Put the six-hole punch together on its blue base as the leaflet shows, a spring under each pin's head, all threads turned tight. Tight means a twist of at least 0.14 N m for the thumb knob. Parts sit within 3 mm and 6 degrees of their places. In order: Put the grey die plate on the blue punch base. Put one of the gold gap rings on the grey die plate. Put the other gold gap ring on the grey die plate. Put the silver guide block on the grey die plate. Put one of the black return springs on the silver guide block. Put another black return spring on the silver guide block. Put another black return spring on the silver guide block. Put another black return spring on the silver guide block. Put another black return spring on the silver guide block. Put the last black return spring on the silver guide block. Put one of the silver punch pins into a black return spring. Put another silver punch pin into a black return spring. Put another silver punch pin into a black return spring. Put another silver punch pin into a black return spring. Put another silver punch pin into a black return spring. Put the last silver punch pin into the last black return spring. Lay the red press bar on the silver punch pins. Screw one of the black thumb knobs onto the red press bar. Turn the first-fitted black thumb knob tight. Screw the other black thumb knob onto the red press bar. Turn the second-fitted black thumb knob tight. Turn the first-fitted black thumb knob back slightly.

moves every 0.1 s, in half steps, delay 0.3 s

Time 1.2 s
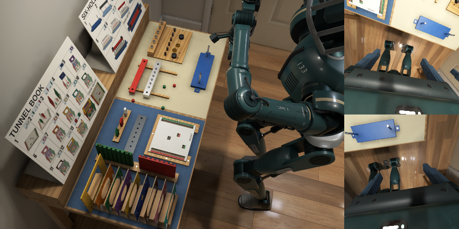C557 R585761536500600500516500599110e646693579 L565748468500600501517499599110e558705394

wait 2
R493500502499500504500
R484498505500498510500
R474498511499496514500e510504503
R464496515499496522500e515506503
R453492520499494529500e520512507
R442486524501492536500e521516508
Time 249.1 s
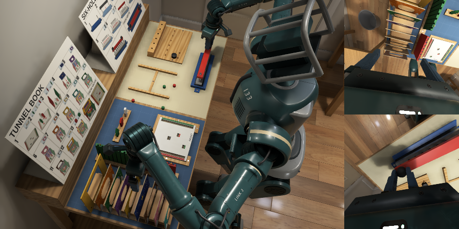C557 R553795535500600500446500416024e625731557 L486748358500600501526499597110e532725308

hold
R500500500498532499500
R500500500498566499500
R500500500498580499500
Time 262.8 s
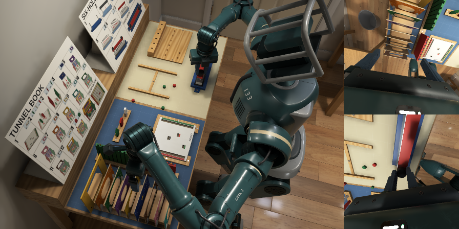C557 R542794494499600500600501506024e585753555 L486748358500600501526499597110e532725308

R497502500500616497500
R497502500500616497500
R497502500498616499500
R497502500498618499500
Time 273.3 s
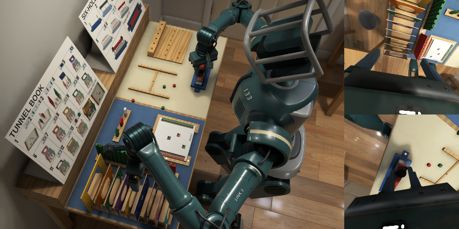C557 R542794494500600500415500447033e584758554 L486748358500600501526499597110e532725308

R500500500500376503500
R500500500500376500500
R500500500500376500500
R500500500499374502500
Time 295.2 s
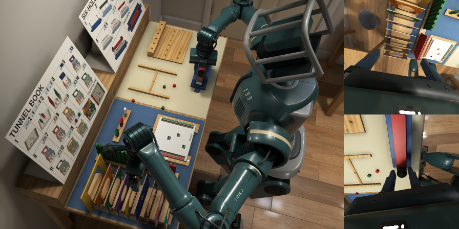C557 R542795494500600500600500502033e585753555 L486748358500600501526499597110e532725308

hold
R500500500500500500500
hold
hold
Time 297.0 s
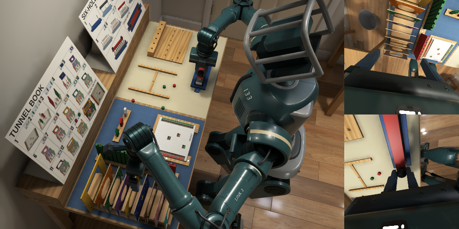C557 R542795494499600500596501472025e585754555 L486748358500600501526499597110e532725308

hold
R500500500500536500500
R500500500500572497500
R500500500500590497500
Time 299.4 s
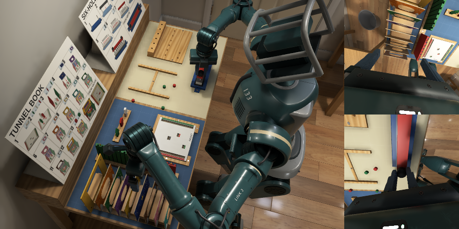C557 R542795494500600500599500513024e585754555 L486748358500600501526499597110e532725308

R500500500499384502500
R500500500500386503500
R500500500500386503500
R502500501499394502500
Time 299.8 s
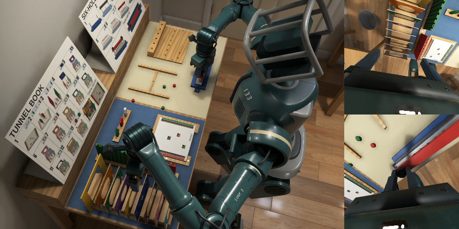C557 R542795494500600500558500582024e585752555 L486748358500600501526499597110e532725308

R502500501500430500500
hold
hold
hold
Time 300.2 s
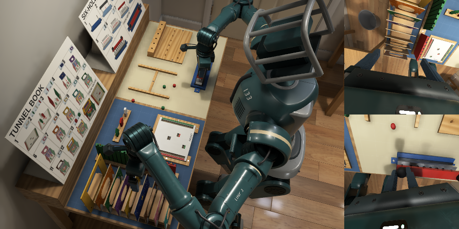C557 R542795494500600500482500598024e585752555 L486748358500600501526499597110e532725308

R502500501500542500500
R502500501498584499500
R502500501500606497500
R502500501500606497500
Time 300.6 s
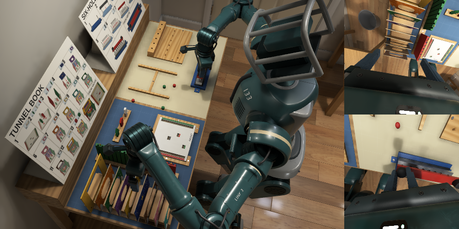C557 R542795494500600500482500598024e585752555 L486748358500600501526499597110e532725308

R502500501498606499500
R502500501500600500500
R502500501500566500500
hold
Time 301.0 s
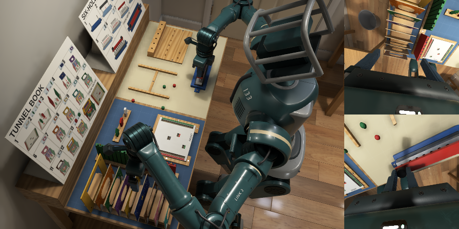C557 R542795494500600500552500585024e585753555 L486748358500600501526499597110e532725308

R499500502500508500500
hold
hold
R500500500500502500513
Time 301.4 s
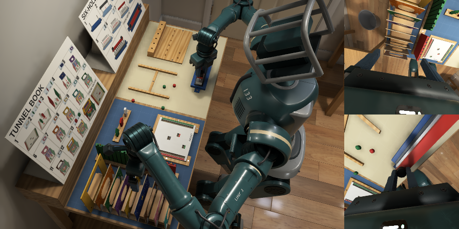C557 R542795494499600500579501561024e585754555 L486748358500600501526499597110e532725308

hold
hold
hold
R500498500
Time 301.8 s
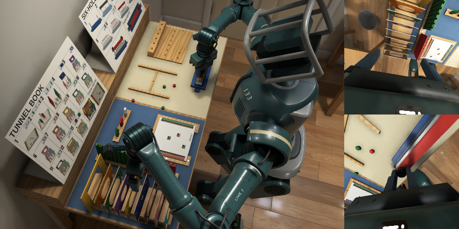C557 R542795494500600500580500560029e585754555 L486748358500600501526499597110e532725308

R502484501
R500468503500506500500
R501462508501532498500e500478507
R504468515500562497500
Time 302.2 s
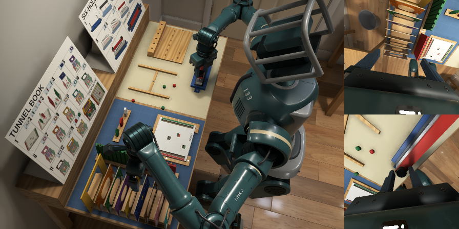C557 R542794494500600500580500560037e585753555 L486748358500600501526499597110e532725308

R506476522498582499500
R508484526500586500500
R509490529501588498500
R509492532501590498500
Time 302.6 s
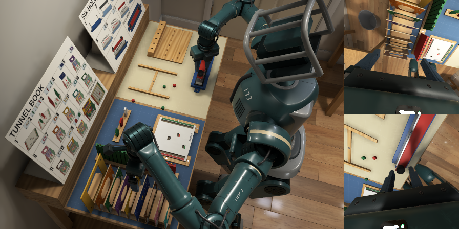C557 R543788497500600500594500533037e585750556 L486748358500600501526499597110e532725308

R508492533500590500500
R509494532500588500500
R509494532498588499500
R509494532498588499500
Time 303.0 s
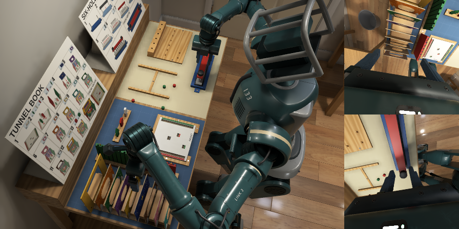C557 R544785503500600500595500469037e592747558 L486748358500600501526499597110e532725308

R508494533500588500500
R509492532501588498500
R509492532501590498500
R509494532500590500500
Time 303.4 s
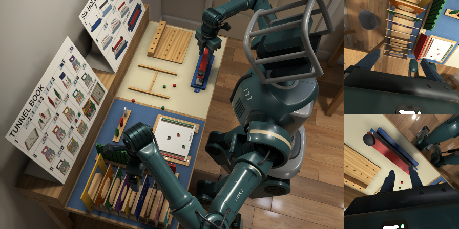C557 R546784510500600499558500419037e601744559 L486748358500600501526499597110e532725308

R508494533500590500500
R509492534498586499500
R513488547498568499500
R518490563500546500500
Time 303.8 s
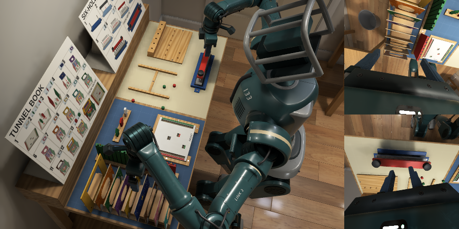C557 R548783516499600500497500400037e608741559 L486748358500600501526499597110e532725308

R520504574502524501500
R519522571
R513550547
R504566518
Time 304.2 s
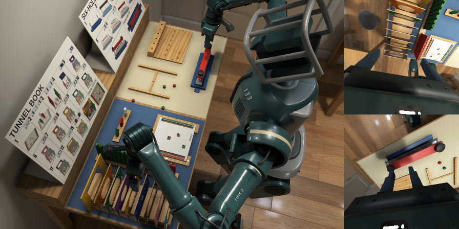C557 R551781527499600500454499411037e618736558 L486748358500600501526499597110e532725308

R499560502
R498540499
R500520500
hold
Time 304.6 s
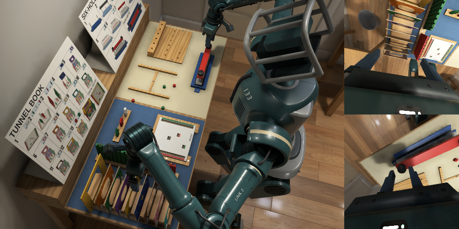C557 R553792535500600500453500412037e626732556 L486748358500600501526499597110e532725308

hold
hold
R500500500500500500462
hold
hold
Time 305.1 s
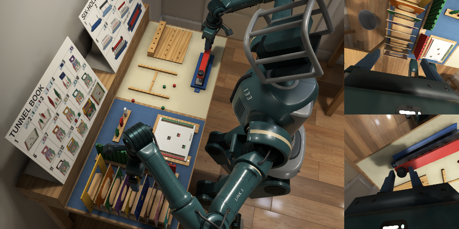C557 R553795535499600500453500412037e626732557 L486748358500600501526499597110e532725308

hold
hold
hold
hold
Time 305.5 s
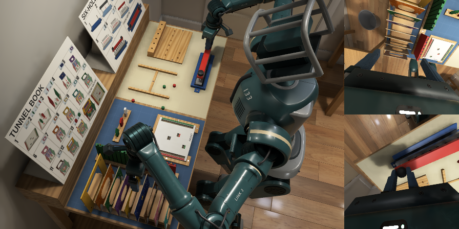C557 R553795535499600500453500412025e626732557 L486748358500600501526499597110e532725308

hold
R500500500500474500500
R500500500500428500500
R500500500502392501500
R500500500502380501500
R500500500502378501500
R500500500502376501500
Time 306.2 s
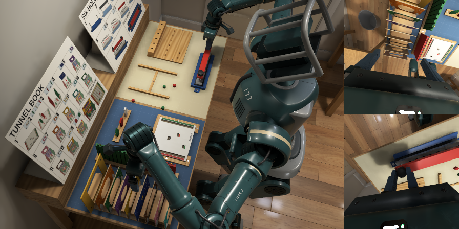C557 R553795535500600500474499403025e626732557 L486748358500600501526499597110e532725308

R500500500502376501500
R500500500500376500500
R500500500500378500500
R501500498502378501500e499506502
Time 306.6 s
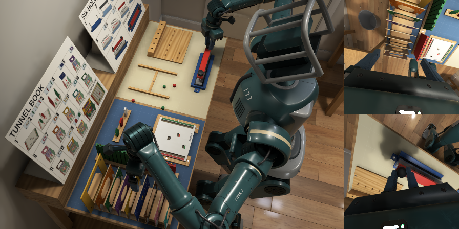C557 R553795535500600500565500424025e625732557 L486748358500600501526499597110e532725308

R501500498502378501500
R501498498502376501500
R501500498500376500500
R501500498500378500500
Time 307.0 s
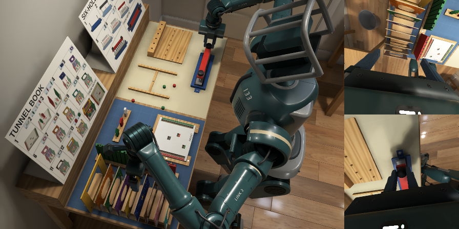C557 R553795535500600500599500490024e625732557 L486748358500600501526499597110e532725308

R501500498500378500500
R501500498500376500500
R503500500502404501500
R503500500500452500500
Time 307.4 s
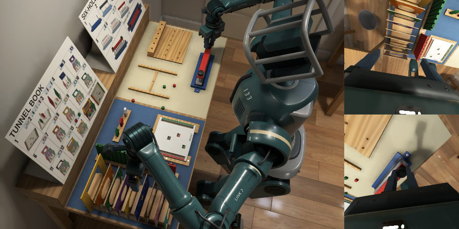C557 R553795535500600500572500570024e625732557 L486748358500600501526499597110e531725308

R503500500500486500500
hold
hold
R503500500500544500500
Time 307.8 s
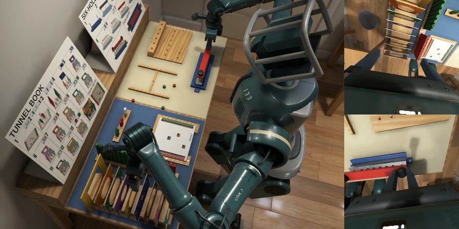C557 R553795535500600500514500599024e625732557 L486748358500600501526499597110e531725308

R503500500498586499500
R503500500498604499500
R503500500498606499500
R503500500498608499500
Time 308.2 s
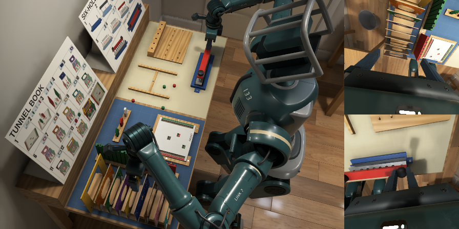C557 R553795535500600500523500597024e625732557 L486748358500600501526499597110e531725308

R501500498498602499500
R500500500498568499500
hold
hold
